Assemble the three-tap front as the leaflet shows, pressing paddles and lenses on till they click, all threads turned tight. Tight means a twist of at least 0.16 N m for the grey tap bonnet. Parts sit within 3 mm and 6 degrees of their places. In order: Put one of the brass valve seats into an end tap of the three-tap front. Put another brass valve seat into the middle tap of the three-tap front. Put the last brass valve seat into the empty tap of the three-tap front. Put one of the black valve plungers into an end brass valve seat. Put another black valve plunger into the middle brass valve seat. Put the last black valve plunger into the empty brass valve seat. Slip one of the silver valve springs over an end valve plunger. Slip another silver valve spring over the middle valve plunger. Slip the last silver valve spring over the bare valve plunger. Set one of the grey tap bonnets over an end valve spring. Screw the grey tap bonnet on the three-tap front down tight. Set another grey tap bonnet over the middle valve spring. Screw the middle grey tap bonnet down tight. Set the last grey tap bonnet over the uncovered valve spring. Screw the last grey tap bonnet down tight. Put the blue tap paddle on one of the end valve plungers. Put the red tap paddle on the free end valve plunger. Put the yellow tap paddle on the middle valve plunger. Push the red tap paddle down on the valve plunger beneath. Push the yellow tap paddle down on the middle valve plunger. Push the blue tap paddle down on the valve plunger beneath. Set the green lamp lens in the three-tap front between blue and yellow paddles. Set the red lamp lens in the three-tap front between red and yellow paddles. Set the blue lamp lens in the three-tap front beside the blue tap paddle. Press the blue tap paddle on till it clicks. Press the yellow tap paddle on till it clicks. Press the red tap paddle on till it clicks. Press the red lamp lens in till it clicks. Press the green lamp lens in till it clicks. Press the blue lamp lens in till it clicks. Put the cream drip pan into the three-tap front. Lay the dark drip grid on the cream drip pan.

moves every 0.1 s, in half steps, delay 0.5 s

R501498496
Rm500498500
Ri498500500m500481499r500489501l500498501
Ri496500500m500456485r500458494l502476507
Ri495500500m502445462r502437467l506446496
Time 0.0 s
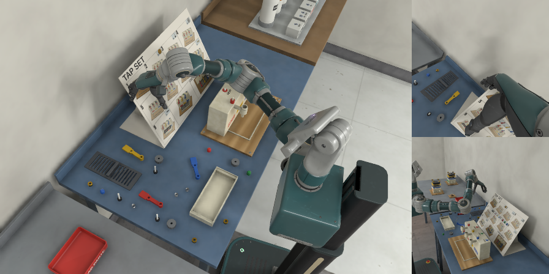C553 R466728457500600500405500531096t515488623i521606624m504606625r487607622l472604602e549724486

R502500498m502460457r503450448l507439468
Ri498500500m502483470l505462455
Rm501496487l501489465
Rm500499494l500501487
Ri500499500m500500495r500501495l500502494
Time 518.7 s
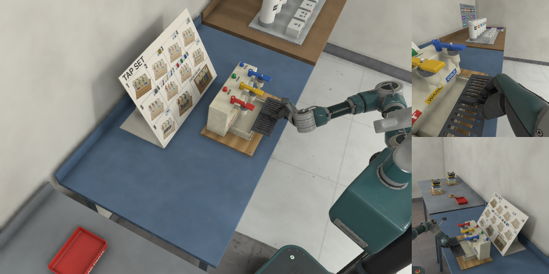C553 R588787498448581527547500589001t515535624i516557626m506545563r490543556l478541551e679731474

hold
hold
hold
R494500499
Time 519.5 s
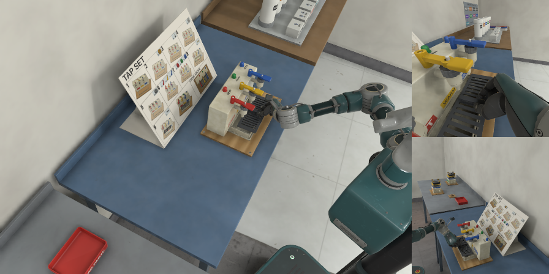C553 R578789503448581527547500588001t515535624i516557626m506545563r490543556l478541551e671734475

R487500503502502502500
R489504502
R494506499
R498504498
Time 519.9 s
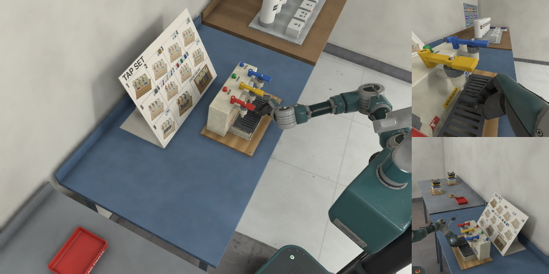C553 R575790504448580529548499588001t515535624i516557626m506545563r490543556l478541551e668735475

hold
hold
hold
hold
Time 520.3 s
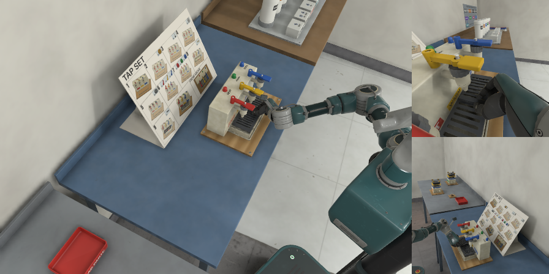C553 R573791505447579530548499587001t515535624i516557626m506545563r490543556l478541551e666736475

R498498500
hold
R498498498
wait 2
R501502496502500498500
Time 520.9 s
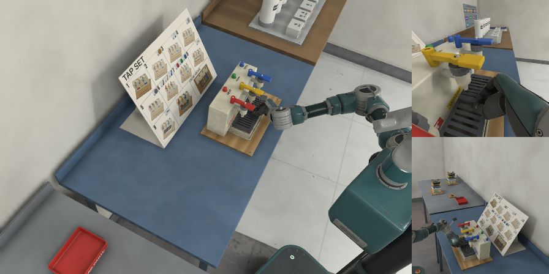C553 R573791505447579530548499587001t515535624i516557626m506545563r490543556l478541551e666737475

R499504496
R499506496500502498500
R501504496e496498501
R500506498e498496502
R500504498
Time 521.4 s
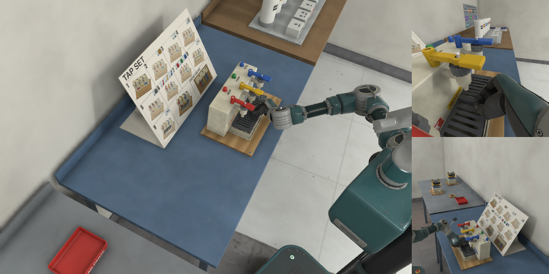C553 R573791505447579530548499588001t515535624i516557626m506545563r490543556l478541551e665737475

R500506498
R501504496
R500502498
hold
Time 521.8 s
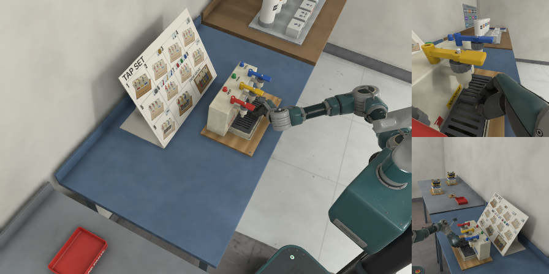C553 R573793505448580531549498587001t515535624i516557626m506545563r490543556l478541551e664737475

hold
hold
R501498496500498500500
R503498497
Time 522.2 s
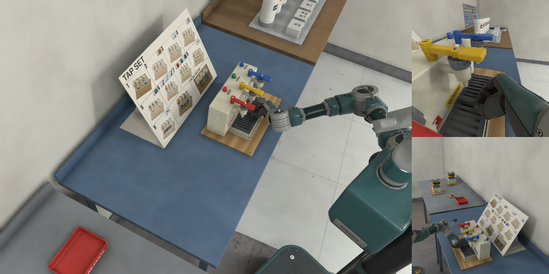C553 R573794505448580531549498587001t515535624i516557626m506545563r490543556l478541551e664737475

R503498497502496500500
hold
R501498496500500500500
R499498496500504500500
R499498496500506500500
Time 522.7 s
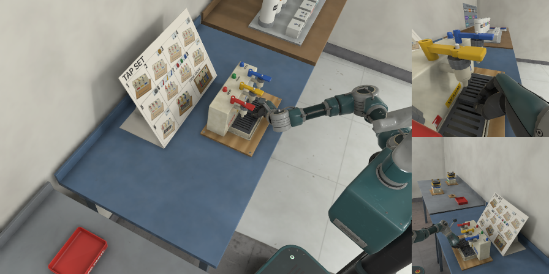C553 R573794505448580531548498587001t515535624i516557626m506545563r490543556l478541551e664737475

R499498496500506500500
R500498498500502500500
R500500498500498500500
Rt502512496i502486495
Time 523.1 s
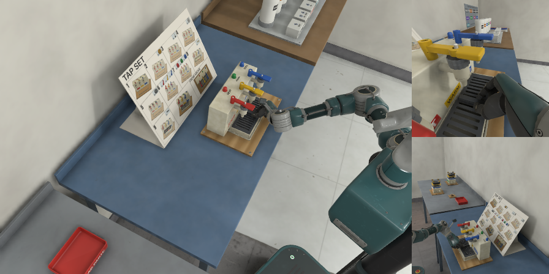C553 R573794505448580531548498588001t515535624i516557626m506545563r490543556l478541551e665737475

hold
R500498498
hold
hold
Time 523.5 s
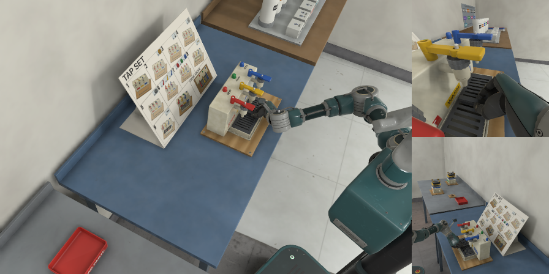C553 R573794505448580532550498587001t515535624i516557626m506545563r490543556l478541551e664738475

R501498496500498500500
R503498497500496500500
hold
R503498497502498500500
R499498496500500500500
R499498496500504500500
R499498496500506500500
R499498496500506500500
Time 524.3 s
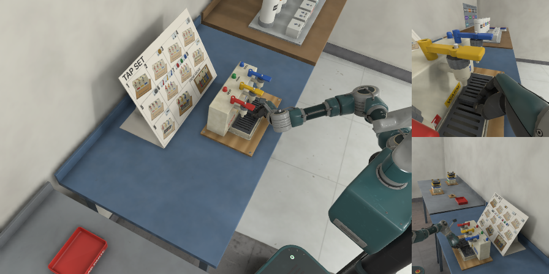C553 R574794505448580530548498588001t515535624i516557626m506545563r490543556l478541551e665737475

R500498498500502500500
R500498498500496500500
hold
hold
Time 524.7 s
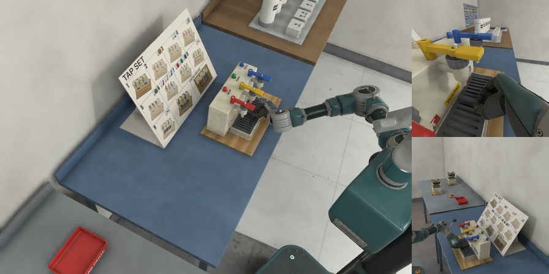C553 R574794504448580531549498587001t515535624i516557626m506545563r490543556l478541551e664738475

hold
R498498500
hold
R496498499
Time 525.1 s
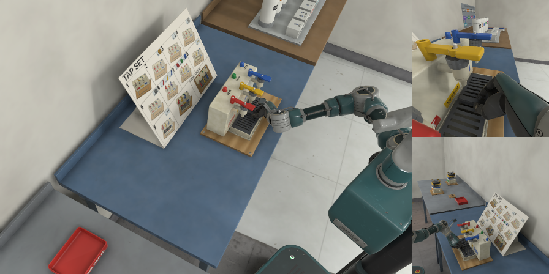C553 R574794504448580531549498587001t515535624i516557626m506545563r490543556l478541551e665738475

hold
hold
Rt502509497i502490496
Rt501503499i501496499
R500496498t500499500i500501500
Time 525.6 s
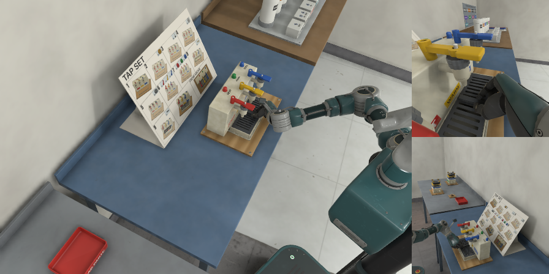C553 R573794505448580531549498587001t515535624i516557626m506545563r490543556l478541551e665738475

R500494498t500499500i500502500
Ri499500500
R498496498i500501500
R500494498t500496500i499504500
R503490497t500493500i499508499m500499505r500499502l500500503
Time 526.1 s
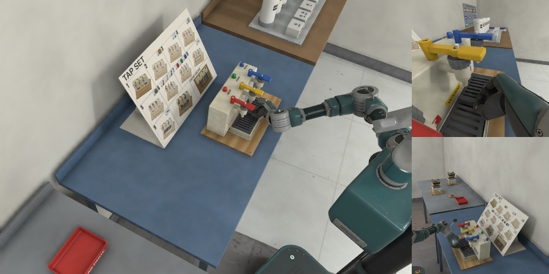C553 R573794505448580531549498587003t515534624i516558626m506545563r490543556l478541551e664738475

R506484493t500495500i499506499m500499504r500498506l500499503
R513474489t500499500m500499508r500499504l501498506
R524464485t500499500i500502500m500500505l501499503e525478506
R542462477t500494500i500507500m500501504r500500502e540472505
